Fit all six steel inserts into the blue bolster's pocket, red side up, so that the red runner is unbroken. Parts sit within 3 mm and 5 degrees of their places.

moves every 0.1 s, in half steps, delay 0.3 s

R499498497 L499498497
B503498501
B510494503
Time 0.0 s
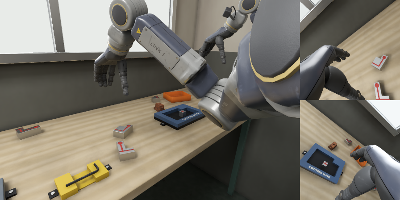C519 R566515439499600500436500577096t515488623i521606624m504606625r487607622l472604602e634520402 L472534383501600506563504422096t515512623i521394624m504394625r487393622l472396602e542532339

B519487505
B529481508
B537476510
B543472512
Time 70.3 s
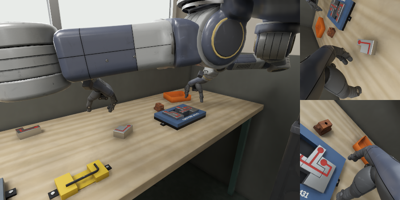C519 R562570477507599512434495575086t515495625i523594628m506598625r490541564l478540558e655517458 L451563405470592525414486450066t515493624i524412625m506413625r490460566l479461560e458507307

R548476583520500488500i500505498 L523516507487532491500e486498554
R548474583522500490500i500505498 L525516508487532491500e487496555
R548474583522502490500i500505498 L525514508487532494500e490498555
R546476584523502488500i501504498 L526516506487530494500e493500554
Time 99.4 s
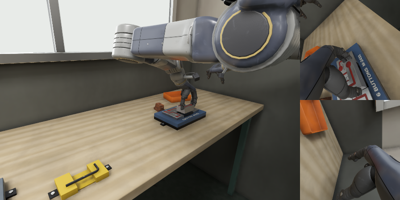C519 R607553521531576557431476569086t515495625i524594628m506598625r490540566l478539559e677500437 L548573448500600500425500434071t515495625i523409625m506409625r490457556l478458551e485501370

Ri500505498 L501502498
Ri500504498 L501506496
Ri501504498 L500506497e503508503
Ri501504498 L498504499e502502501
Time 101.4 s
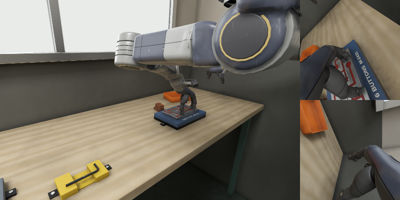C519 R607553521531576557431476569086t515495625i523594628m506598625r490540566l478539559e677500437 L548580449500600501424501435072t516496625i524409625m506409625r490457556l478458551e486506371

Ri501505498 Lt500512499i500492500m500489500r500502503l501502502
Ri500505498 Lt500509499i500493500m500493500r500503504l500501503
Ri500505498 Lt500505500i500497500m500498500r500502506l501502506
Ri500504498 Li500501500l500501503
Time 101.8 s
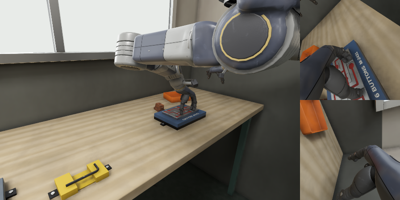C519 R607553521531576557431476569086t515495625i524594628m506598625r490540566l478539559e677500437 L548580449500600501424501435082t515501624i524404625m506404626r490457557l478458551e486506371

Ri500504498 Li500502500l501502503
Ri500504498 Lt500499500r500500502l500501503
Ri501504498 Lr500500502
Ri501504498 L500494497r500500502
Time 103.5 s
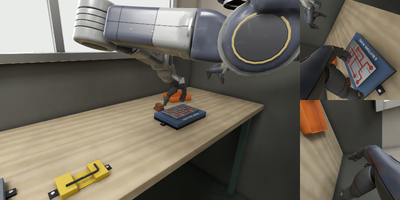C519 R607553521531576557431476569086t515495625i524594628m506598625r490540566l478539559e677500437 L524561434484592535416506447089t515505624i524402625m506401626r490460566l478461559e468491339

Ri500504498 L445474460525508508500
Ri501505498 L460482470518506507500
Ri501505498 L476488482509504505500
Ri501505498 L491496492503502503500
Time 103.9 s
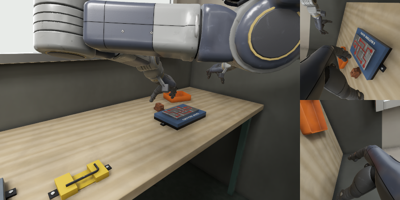C519 R607553521531576557431476569086t515495625i523594628m506598625r490540566l478539559e677500437 L511555425480582553411508454089t515505624i524402625m506401626r490460566l478461559e465496320

Ri500504498
Ri500504498
Ri500504498
Ri500504498
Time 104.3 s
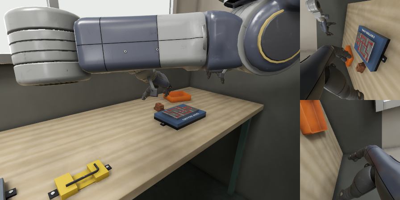C519 R607553521531576557431476569086t515495625i524594628m506598625r490540566l478539559e677500437 L505552422479577561410509458089t515505624i524402625m506401626r490460566l478461559e466503309

Ri500504498
Ri501504498
Ri501504498 L501500498
Ri501504498
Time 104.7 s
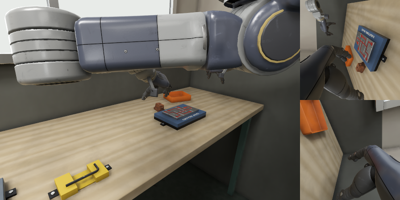C519 R607553521531576557431476569086t515495625i523594628m506598625r490540566l478539559e677500437 L505552422479577561410509458089t515505624i524402625m506401626r490460566l478461559e466503310

Ri500505498
Ri500505498
Ri500505498
Ri500504498
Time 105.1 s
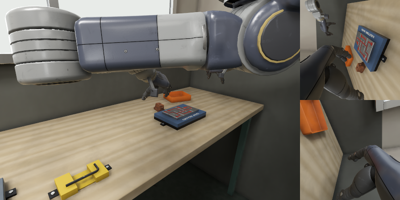C519 R607553521531576557431476569086t515495625i524594628m506598625r490540566l478539559e677500437 L505552422479577561410508458089t515505624i524402625m506401626r490460566l478461559e466503310

Ri500504498
Ri501504498
Ri501504498
Ri501504498
Ri500504498
Ri500504498
Ri500504498
Ri500505498
Ri500505498
Ri501505498
Ri501504498
Ri501504498
Ri500504498
Ri500504498
Ri500504498
Ri500504498
Ri500504498
Ri501504498
Ri501505498
Ri501505498
Ri500505498
Ri500504498
Ri500504498
Ri500504498
Ri500504498
Ri501504498
Ri501504498
Ri501504498
Ri500504498
Ri500504498
Ri500505498
Ri500505498
Ri500505498
Ri501504498
Ri501504498
Ri501504498
Ri500504498
Ri500504498
Ri500504498
Ri500504498
Ri500504498
Ri500505498
Ri501505498
Ri501505498
Ri501504498
Ri500504498
Ri500504498
Ri500504498
Ri500504498
Ri501504498
Ri501504498
Ri501504498
Ri500505498
Ri500505498
Ri500505498
Ri500504498
Ri500504498
Ri500504498
Ri501504498
Ri501504498
Ri501504498
Ri500504498
Ri500504498
Ri500505498
Ri500505498
Ri501505498
Ri501504498
Ri501504498
Ri500504498
Ri500504498
Ri500504498
Ri500504498
Ri500504498
Ri500504498
Ri501505498
Ri501505498
Ri501505498
Ri500504498
Ri500504498
Ri500504498
Ri500504498
Ri500504498
Ri501504498
Ri501504498
Ri501504498
Ri500505498
Ri500505498
Ri500505498
Ri500504498
Ri500504498
Ri501504498
Ri501504498
Ri501504498
Ri500504498
Ri500504498
Ri500504498
Ri500505498
Ri500505498
Ri501505498
Ri501504498
Ri501504498
Ri500504498
Ri500504498
Ri500504498
Ri500504498
Ri500504498
Ri501504498
Ri501505498
Ri501505498
Ri500505498
Ri500504498
Ri500504498
Ri500504498
Ri500504498
Ri501504498
Ri501504498
Ri501504498
Ri500504498
Ri500505498
Ri500505498
Ri500505498
Ri500504498
Ri501504498
Ri501504498
Ri501504498
Ri500504498
Ri500504498
Ri500504498
Ri500504498
Ri500505498
Ri501505498
Ri501505498
Ri501504498
Ri500504498
Ri500504498
Ri500504498
Ri500504498
Ri500504498
Ri501504498
Ri501504498
Ri501505498
Ri500505498
Ri500505498
Ri500504498
Ri500504498
Ri500504498
Ri501504498
Ri501504498
done
